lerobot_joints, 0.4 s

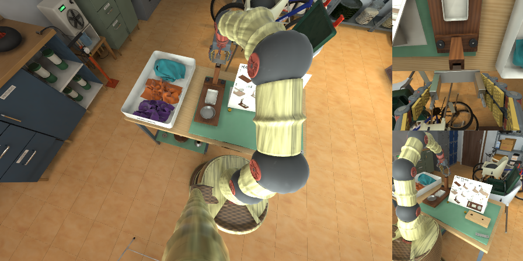R joints -12 12 37 67 -13 41 28, 767 119 1075, 41 -6 -91, 14 99 -1, 91. Torso joints 210. Base. Camera 35 199 1675, 36 3 -93, 9 -100 0
{"j1.pos": -12.3, "j2.pos": 11.9, "j3.pos": 36.9, "j4.pos": 67.4, "j5.pos": -13.0, "j6.pos": 41.2, "j7.pos": 28.2, "grip.pos": 69, "t1.pos": 210.5, "forward.pos": 0.0, "left.pos": 0.0, "turn_left.pos": 0.0}

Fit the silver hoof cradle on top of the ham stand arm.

{"j1.pos": -12.2, "j2.pos": 12.3, "j3.pos": 37.4, "j4.pos": 67.5, "j5.pos": -13.2, "j6.pos": 40.2, "j7.pos": 28.4, "grip.pos": 62, "t1.pos": 210.5, "forward.pos": 0.0, "left.pos": 0.0, "turn_left.pos": 0.0}
